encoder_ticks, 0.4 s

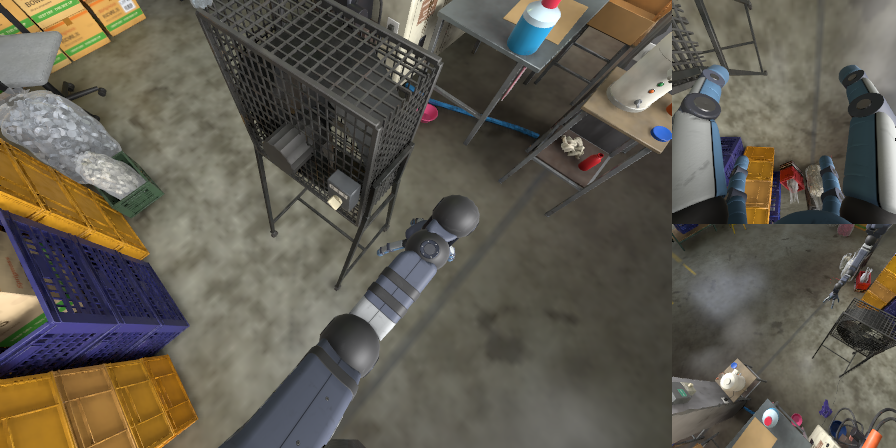R joints -2 39 68 0 -106 143, 505 22 1032, 1 0 -100, -77 -64 -1, 150, tips 0 -86 147, 86 0 147, 0 86 147, -86 0 147. Torso joints 557. Base. Head 44 69. Camera 240 39 1701, 26 25 -93, 70 -71 0
2020,2487,2818,2046,844,3671,150,0,-86,147,86,0,147,0,86,147,-86,0,147,557,0,0,2048,2554,2830

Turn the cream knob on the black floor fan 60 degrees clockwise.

2020,2491,2838,2046,820,3671,150,0,-86,147,86,0,147,0,86,147,-86,0,147,513,0,0,2048,2554,2830
